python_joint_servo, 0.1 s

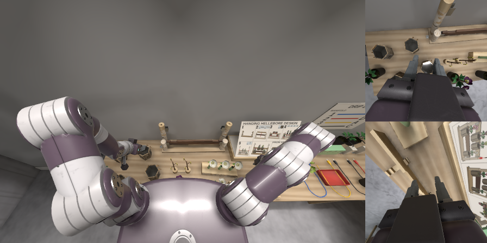R joints 56 64 10 98 15 8 -143, 283 -500 952, 4 0 -100, 95 -30 3, 44. L joints 28 -5 48 128 -56 -24 15, 341 251 1153, 48 -13 -87, -25 -97 0, 40. Torso joints 934. Base. Head 0 52. Camera 17 -1 1804, 62 0 -79, 0 -100 0
right.servo_j([0.970, 1.111, 0.179, 1.706, 0.255, 0.131, -2.489])
right.gripper.move(0.044)
left.servo_j([0.489, -0.086, 0.834, 2.240, -0.980, -0.425, 0.262])
left.gripper.move(0.040)
torso.move(0.934)
base.move(0.000, 0.000, 0.000)
head.move(0.002, 0.902)

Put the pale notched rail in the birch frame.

right.servo_j([1.007, 1.148, 0.169, 1.670, 0.186, 0.148, -2.528])
left.servo_j([0.487, -0.088, 0.834, 2.242, -0.978, -0.424, 0.262])
